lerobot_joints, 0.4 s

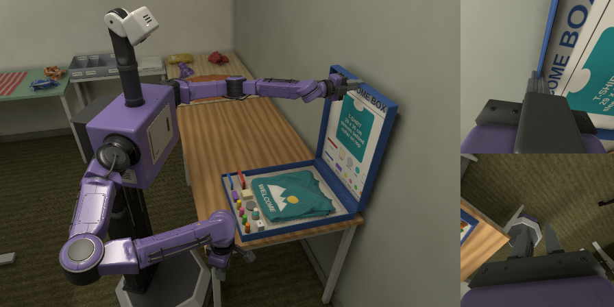R joints 54 76 115 117 46 102 14, 431 -334 202, 0 0 -100, -11 -99 0, 30. L joints 88 31 106 59 -20 63 149, 826 337 563, 90 44 3, 3 1 -100, 4. Torso joints 817. Base. Camera 569 -861 1056, -17 79 -59, 98 21 0
{"right_j1.pos": 54.0, "right_j2.pos": 76.3, "right_j3.pos": 115.3, "right_j4.pos": 116.7, "right_j5.pos": 46.4, "right_j6.pos": 102.4, "right_j7.pos": 13.6, "right_grip.pos": 32, "left_j1.pos": 88.2, "left_j2.pos": 30.8, "left_j3.pos": 106.0, "left_j4.pos": 59.4, "left_j5.pos": -19.6, "left_j6.pos": 63.3, "left_j7.pos": 149.2, "left_grip.pos": 4, "t1.pos": 817.3, "forward.pos": 0.0, "left.pos": 0.0, "turn_left.pos": 0.0}

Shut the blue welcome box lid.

{"right_j1.pos": 54.0, "right_j2.pos": 76.5, "right_j3.pos": 115.3, "right_j4.pos": 116.8, "right_j5.pos": 46.5, "right_j6.pos": 102.3, "right_j7.pos": 13.6, "right_grip.pos": 32, "left_j1.pos": 84.9, "left_j2.pos": 38.3, "left_j3.pos": 104.8, "left_j4.pos": 77.2, "left_j5.pos": -30.2, "left_j6.pos": 73.9, "left_j7.pos": 151.5, "left_grip.pos": 5, "t1.pos": 817.3, "forward.pos": -0.1, "left.pos": 0.0, "turn_left.pos": 0.0}
